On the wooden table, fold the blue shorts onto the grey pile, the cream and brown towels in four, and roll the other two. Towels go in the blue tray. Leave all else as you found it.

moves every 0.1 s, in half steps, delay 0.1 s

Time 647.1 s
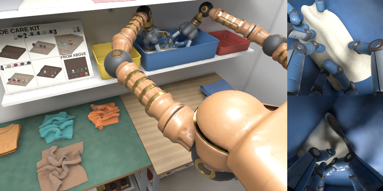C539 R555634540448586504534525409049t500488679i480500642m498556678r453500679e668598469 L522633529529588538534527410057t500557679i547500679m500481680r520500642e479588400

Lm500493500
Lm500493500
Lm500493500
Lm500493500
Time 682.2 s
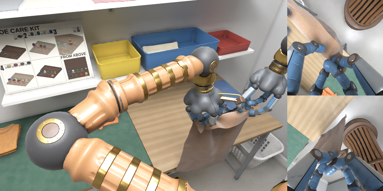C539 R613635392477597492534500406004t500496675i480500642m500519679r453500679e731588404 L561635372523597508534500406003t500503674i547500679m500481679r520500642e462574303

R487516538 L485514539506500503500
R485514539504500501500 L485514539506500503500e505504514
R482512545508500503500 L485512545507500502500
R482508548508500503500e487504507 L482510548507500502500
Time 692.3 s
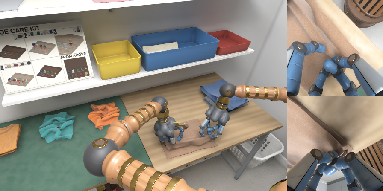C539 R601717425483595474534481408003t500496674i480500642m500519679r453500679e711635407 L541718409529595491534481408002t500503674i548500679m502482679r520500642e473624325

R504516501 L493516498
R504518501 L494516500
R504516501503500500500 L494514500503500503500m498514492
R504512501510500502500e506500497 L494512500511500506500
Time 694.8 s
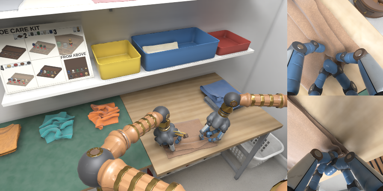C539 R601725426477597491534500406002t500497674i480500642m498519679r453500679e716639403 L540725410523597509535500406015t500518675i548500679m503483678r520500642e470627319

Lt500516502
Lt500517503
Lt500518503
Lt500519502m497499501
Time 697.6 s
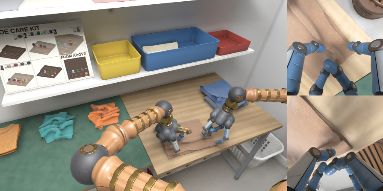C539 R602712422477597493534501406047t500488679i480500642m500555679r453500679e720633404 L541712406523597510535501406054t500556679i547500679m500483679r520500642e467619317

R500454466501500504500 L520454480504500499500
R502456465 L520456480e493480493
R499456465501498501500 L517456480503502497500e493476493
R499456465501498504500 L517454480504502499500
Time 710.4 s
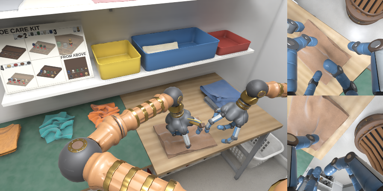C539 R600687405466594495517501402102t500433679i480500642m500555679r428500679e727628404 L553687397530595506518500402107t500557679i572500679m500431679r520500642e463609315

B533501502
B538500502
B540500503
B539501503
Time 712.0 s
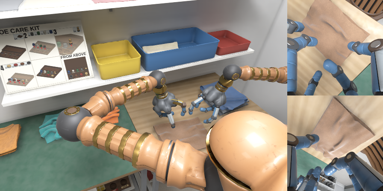C539 R586687437466594494519500402102t500433679i480500642m500555679r428500679e713628437 L539687428530595506519500402107t500557679i572500679m500431679r520500642e451609344

hold
Lt500491500i498500500m500511501
hold
Lm500511501
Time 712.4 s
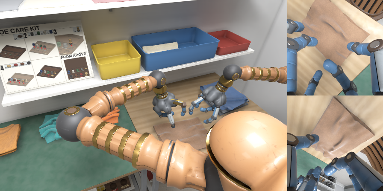C539 R586687437466594494519500402102t500433679i480500642m500555679r428500679e713628437 L539687427530595506519500402098t500552679i571500679m500435679r520500642e450609344

Lm500511500
Lm500512499
hold
hold
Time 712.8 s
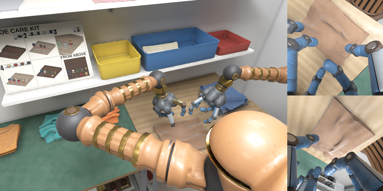C539 R586687437466594494519500402102t500433679i480500642m500555679r428500679e713628437 L539687428530595506519500402079t500548679i570500679m500449679r520500642e451609344

hold
hold
Rt500518500m500493500r502500500
hold
Rt500516500
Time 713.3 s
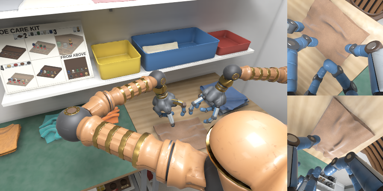C539 R586687437466594494519500402090t500442679i480500642m500552679r429500679e713628437 L539687428530595506519500402076t500548679i570500679m500452679r520500642e451609344

hold
hold
Rt500501500
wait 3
R500504486500514500500 L507504507500514500500
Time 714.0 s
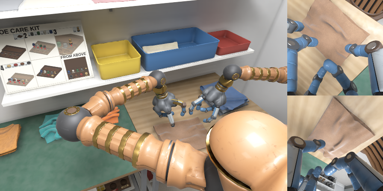C539 R586687437466594494519500402076t500453679i480500642m500548679r430500679e713628437 L539687428530595506519500402076t500548679i570500679m500452679r520500642e451609344

R497510475500528500500 L511510517500528500500
R496512470500532500500 L514512523500532500500
R498512469500532500500 L512512521501532499500
R499512470500532500500 L514512520501532499500
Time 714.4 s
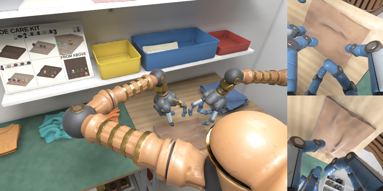C539 R585689433466594499502500400075t500453679i480500642m500548679r430500679e713631437 L541689431531595500502500400076t500548679i570500679m500452679r520500642e454611350

R498512469500532500500 L511512520500532500500e525508540
R496512470500530500500 L512510521500530500500e526506541
R496512470500530500500 L514512520500530500500e529506544
R496512470500532500500 L514512520500532500500
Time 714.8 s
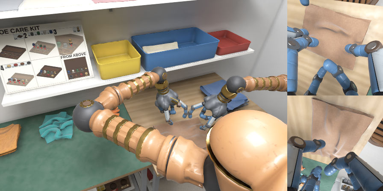C539 R585692427467594508477500403075t500453679i480500642m500548679r431500679e711636436 L543692436531595492477500403076t500548679i569500679m500452679r520500642e459614358

R495512472501532499500 L515512521501532499500
R490518473501530499500 L518518519501532499500
R485524476500532500500 L520524514501532501500
R482528479500532500500 L521526513501532501500e539510543
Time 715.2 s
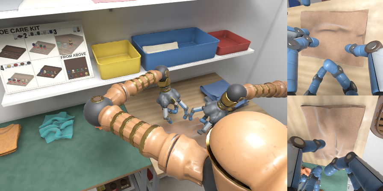C539 R583696421469594516454500411075t500453679i480500642m500548679r432500679e705644436 L546696440530594485453500412076t500548679i568500679m500452679r520500642e465616367

R482528481500532497500 L524526513501532501500e541510542
R480528483500534497500 L524526513501532501500e543508544
R479528481501532499500 L525526512501532501500
R480528483501532499500 L525526512501532501500
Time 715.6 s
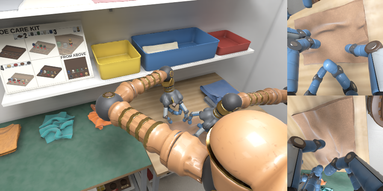C539 R580702417474594523432500427075t500453679i480500642m500548679r437500679e695653434 L550702444525594478432500426076t500548679i563500679m500452679r520500642e473618375

R480528483499534499500 L525526512501534501500
R480528483499532499500e446532491 L524528510503534503500
R482528481500532497500e445514501 L525526512503532503500
R482528481500532497500e442498509 L524526513501532501500
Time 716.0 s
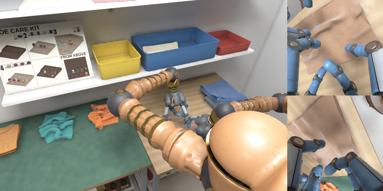C539 R576708413481594529416499446075t500453679i480500642m500548679r436499679e684662432 L555708447518594472415501447076t500548679i564501679m500452679r520500642e482621383

R482526484499530499500e446492511 L521524510501530501500
R489516491499518499500e467496507 L513514504501518501500
Re490498501
L500498497
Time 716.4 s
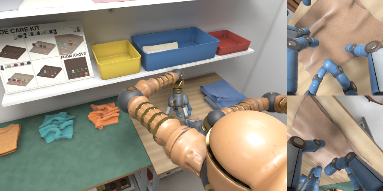C539 R573713411488594532406500466075t500453679i480500642m500548679r432500679e673662433 L559713450512594469406500466076t500548679i568500679m500452679r520500642e491623389

hold
hold
hold
L500500500
R499500501
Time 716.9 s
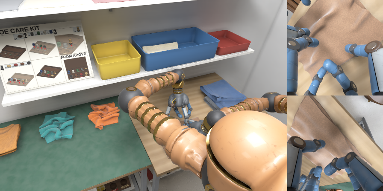C539 R573713410488594532406500465075t500453679i480500642m500548679r432500679e673662433 L559713450512594469406500465076t500548679i568500679m500452679r520500642e491623389

hold
hold
hold
R499512499 L501512499
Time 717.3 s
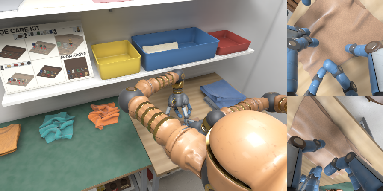C539 R573713411488594532406500465075t500453679i480500642m500548679r432500679e673662433 L558713450512594469406500465076t500548679i568500679m500452679r520500642e491623389

R497526500500502500500 L500526500501502501500
R499532501 L500532500
R500530500 L501532501
R500530500500502500500 L503530500e515512507
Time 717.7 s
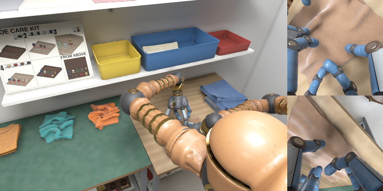C539 R572719411489594532406500466075t500453679i480500642m500548679r432500679e674663432 L558719451511594469406500466076t500548679i568500679m500452679r520500642e492626389

R500528500 L501528499501502499500
R500516500 L500516500
hold
L500498497501500501500
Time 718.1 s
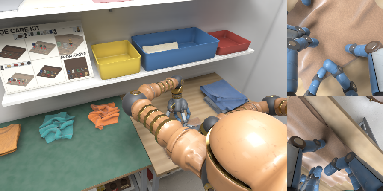C539 R572724412489594533406500467075t500453679i480500642m500548679r432501679e674665431 L559724451512594469406501467076t500548679i568500679m500452679r520500642e494628390

hold
hold
hold
R499502499 L500500497
L500502497
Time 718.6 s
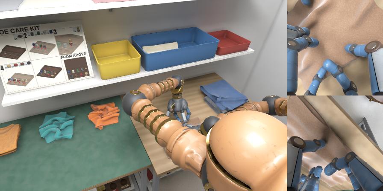C539 R572724411489594532406500467075t500453679i480500642m500548679r432501679e674665431 L559724451511594469406500467076t500548679i568500679m500452679r520500642e494628390

hold
R501500499
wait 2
R500502500 L500500497
L500502497
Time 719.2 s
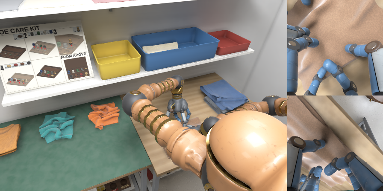C539 R572724411489594533406500467075t500453679i480500642m500548679r432500679e674665431 L559725451511594469406500467076t500548679i568500679m500452679r520500642e494628390

hold
L501500499
hold
hold
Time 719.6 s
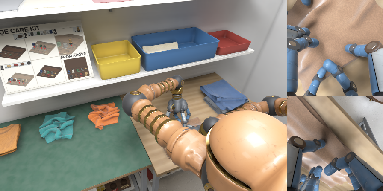C539 R572725412489594532406500467075t500453679i480500642m500548679r432500679e674666431 L559725451511594469406500467076t500548679i568500679m500452678r520500642e494629390

R500502497 L500500497
R500504497 L500502497
hold
hold
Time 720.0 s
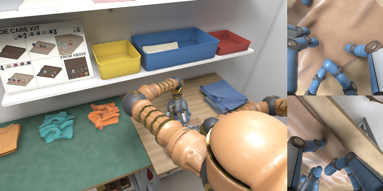C539 R572725411489594533406500467075t500453679i480500642m499548679r432500679e674666431 L559725451511594469406500467076t500548679i568500679m500453678r520500642e494629390

R500502500 L500502497
R500504500 L500504497
hold
hold
L500504497
L500506497
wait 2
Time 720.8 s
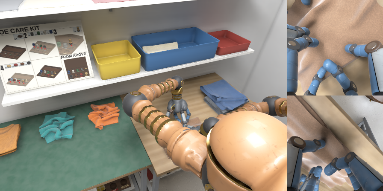C539 R572726411489594532406500467075t500453679i480500642m499548678r432500679e675666430 L558726451511594469406500467076t500547678i568500679m500452678r520500642e495629390

Lt500487501m500507502
hold
Lt500487500
Lm499509500
Lm498510499
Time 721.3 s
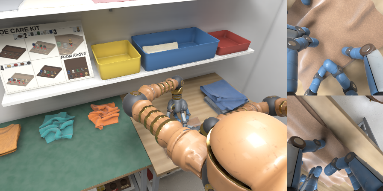C539 R572726411489594532406500467075t500453679i480500642m499548678r431500679e675666430 L558726451511594469406500467059t500536679i568500679m502457680r520500642e495629390

Lm498509499
hold
hold
hold
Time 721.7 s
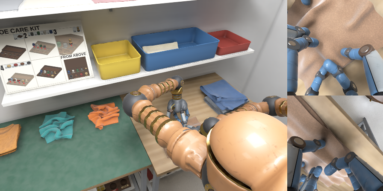C539 R572726411489594532406500467075t500453679i480500642m499547678r431500679e675666430 L558726451511594469406500467048t500533679i568500679m502466679r520500642e495629390

Rt500513500m501493501
hold
Rt500513500m501493501
Rm501492500
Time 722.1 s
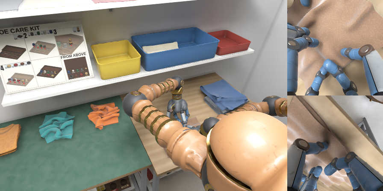C539 R572725411489594532406500467060t500463679i480500642m499543679r431500679e675666430 L558726451511594469406500467047t500533679i568500679m502467679r520500642e495629390

Rm501491499
Rm501491499
hold
hold
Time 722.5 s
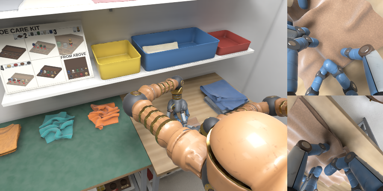C539 R572725411489594532406500467048t500467679i480500642m499535679r432500679e675666430 L558726451511594469406500467047t500533679i568500679m502467679r520500642e495629390

hold
Lt500489500m498507501
hold
Lm498507500
Lm498508499
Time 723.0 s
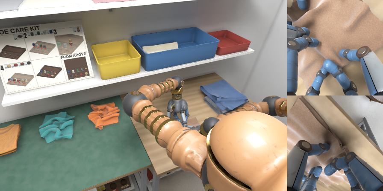C539 R572725411489594533406500467046t500467679i480500642m499533679r431500679e675666430 L558726451511594469406500467036t500526679i568500679m502470680r520500642e495629390

hold
hold
hold
hold
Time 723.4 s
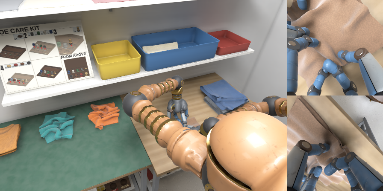C539 R572726411489594533406500467046t500467679i480500642m499533679r432500679e674666430 L558726451511594469406500467027t500523679i568500679m502477679r520500642e495629390

hold
Rt500510500m501493500
hold
Rm501493500
Rm501493499
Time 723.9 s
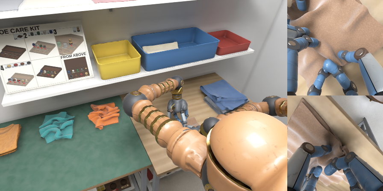C539 R572725411489594533406500467034t500475679i480500642m499529679r432500679e674666431 L558726451511594469406500467026t500522679i568500679m502477679r520500642e495629390

hold
hold
Rm501497500
hold
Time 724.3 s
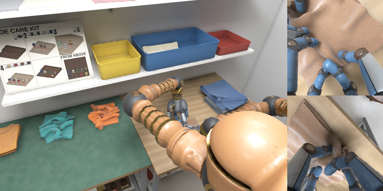C539 R572725411489594533406500467029t500476679i480500642m499525679r432500679e674666430 L558726451511594469406500467026t500522679i568500679m502477679r520500642e495629390

hold
Lt500489499m498507500
Lt500484495m498514493
Lt500483493m498515492
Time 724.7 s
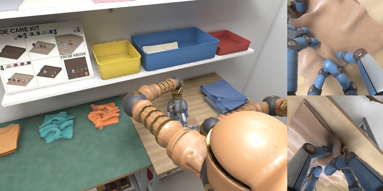C539 R572725411489594533406500467028t500476679i480500642m498524679r432500679e674666431 L558726451511594469406500467019t500518679i568500679m502479679r520500642e495629390

Lt500480490m498515492
Lt500481490m498514492
Lt500481489
hold
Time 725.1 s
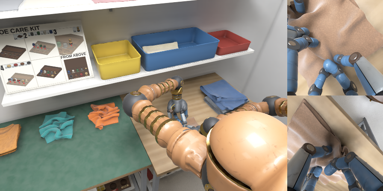C539 R572725411489594533406500467028t500476679i480500642m498523679r432501679e674666431 L558726451511594469406500467006t500508676i568500679m502482678r520500642e495629390

Lm498514492
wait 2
Rt500511499m502493499 Lm498514493
Rt500516495m502486493
Rt500518493m502485492 Lt500485490
Rt500520490m502485492
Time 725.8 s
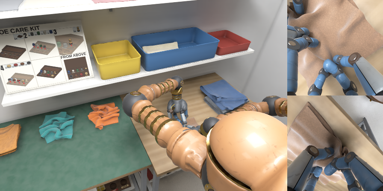C539 R572725412489594533406500467014t500485678i480500642m498518678r432501679e674666431 L558726451511594469406500467006t500506676i568500679m502481678r520500642e495629390

Rt500519490m502487493
Rt500519489
Rt500518489
hold
Rm502486493
hold
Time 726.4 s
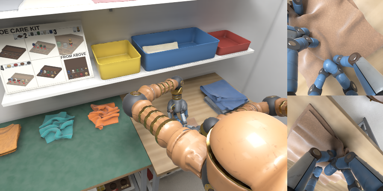C539 R572726412489594533406500467007t500492676i480500642m498519678r432501679e675666430 L558726451511594469406500467006t500506676i568500679m502481678r520500642e495629390

Rm502486493
hold
L503502497
R501492496 L503492497
R501480496 L503480494
R500476494 L503474492
R502474493 L503472492
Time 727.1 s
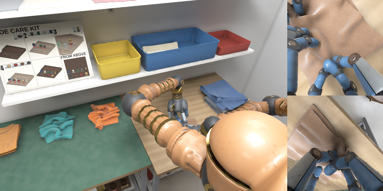C539 R572723411489594532406500467006t500493676i480500642m499519678r432501679e675665431 L559723451511594469406500467005t500505675i568500679m501480679r520500642e494629390

R503472494t500515490 L503470494
R501474496e493486510 L503472494e499482504
R500476494e490478515 L502474493
R500474494e490472518 L502472493
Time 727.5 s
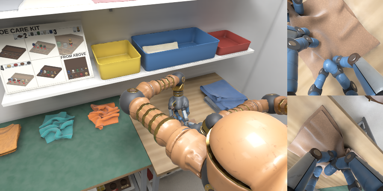C539 R573717410489594533406500467006t500494676i480500642m499519678r432500679e673664432 L559718450511595469406500467005t500504675i568500679m501480679r520500642e492625389

R503472492e488460525 L504470490
R504472490e485448531 L504470487501500501500
R503472489e484444532 L504470487
R503472489e483442531 L504470487503500500500
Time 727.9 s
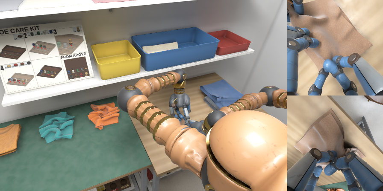C539 R573711409488594533406500467006t500494676i480500642m499520678r433500679e670655437 L560711448510595470406500467005t500504675i567500679m501480679r520500642e490621389

R504472487e483440528 L504472487503500500500
R503472489e486438528 L504472487
R503472489e484440524 L506472486503500500500
R506470489e488454517 L504470487
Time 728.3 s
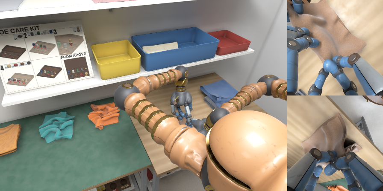C539 R574705406488594533406500467006t500494676i480500642m499520678r433500679e666642444 L561705446510595471406500467005t500504675i567500679m501480679r520500642e487618388

R503470492e490454515 L503470489501500501500
R503470494e488444517 L503472492
R501470496e493456513 L502470493
R501470496e501478507 L500470494500498500500
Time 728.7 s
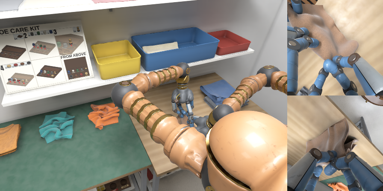C539 R575698405488594533406500467006t500494676i480500642m499520678r434501679e662631448 L561699444510596472406500467005t500504675i567500679m501480679r520500642e485614387

R501470496499498499500e501480504 L503470494
R501472496e497462508 L503470494
R503472494e493440513 L502470493
R501470496e498454510 L502470493
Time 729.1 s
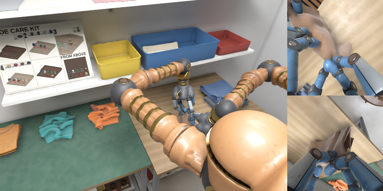C539 R575692404488594533406500466006t500494676i480500642m499520678r433500679e661624449 L561692443510596472406500466005t500504675i567500679m501480679r520500642e484611386

R503470497e504476504 L500468494500498500500
R503472497e503482503 L500472494
R501484499 L501482496
hold
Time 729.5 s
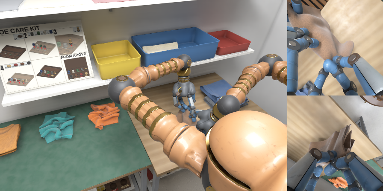C539 R575686403488594532406500466006t500494676i480500642m499520678r433501679e659616450 L561686443511596472406500465005t500504674i567500679m501480679r520500642e483608386

R501500499
hold
R500500497500498500500
hold
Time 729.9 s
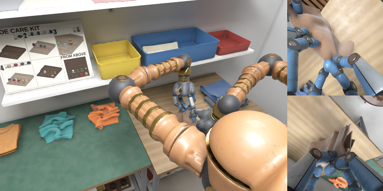C539 R576686403488594533406500466006t500494676i480500642m499520678r433501679e659616450 L561686443511595472406500465005t500504674i567500679m501480679r520500642e483607386

hold
hold
hold
hold
